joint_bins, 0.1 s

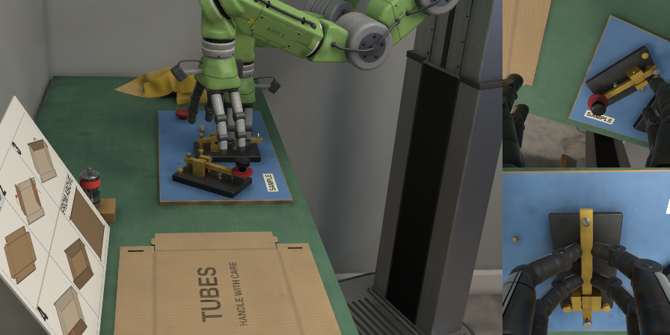R joints -22 -6 41 67 136 126 86, 466 -45 54, 0 0 -100, 32 95 0, 6, tips 18 -10 146, 18 12 147, -18 11 146, -18 -11 146. L joints -5 36 4 74 117 152 -148, 608 148 167, 0 0 -100, 0 -100 0, 126, tips 18 74 147, 18 -74 147, -18 -74 147, -18 74 147. Torso joints 803. Base. Camera 1149 1320 705, -42 -80 -43, -89 45 5

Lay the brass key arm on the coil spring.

128 128 128 128 128 128 128 15 128 123 130 128 136 131 128 135 131 128 121 131 128 128 128 128 128 128 128 255 128 128 128 128 128 128 128 128 128 128 128 128 128 128 128 128
